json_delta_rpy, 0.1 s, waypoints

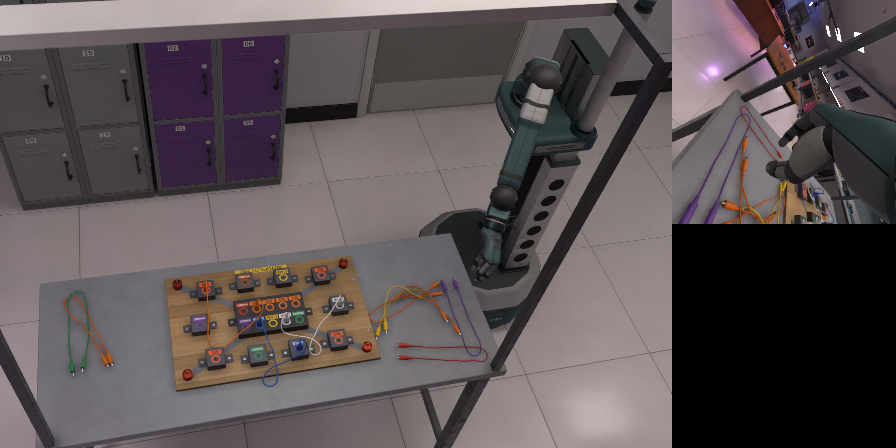R 461 608 161, 39 10 -92, 20 96 19, 16, tips 15 25 124, 16 68 125, 6 43 74. Base. Camera 1310 1674 1846, -22 -60 -77, -97 23 10

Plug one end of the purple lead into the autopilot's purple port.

{"arm": {"position": {"x": 1.9, "y": -0.5, "z": -1.1}, "rotation": {"roll": -0.1, "pitch": -0.3, "yaw": 0.3}, "thumb": {"thumb_x": 0.3, "thumb_y": -0.6, "thumb_z": 0.0}, "index": {"index_x": -0.1, "index_y": 0.1, "index_z": 0.0}, "middle": {"middle_x": -0.1, "middle_y": 0.1, "middle_z": -0.7}}, "base": {"forward": -18.6, "left": 0.0, "turn_left": 0.3}}
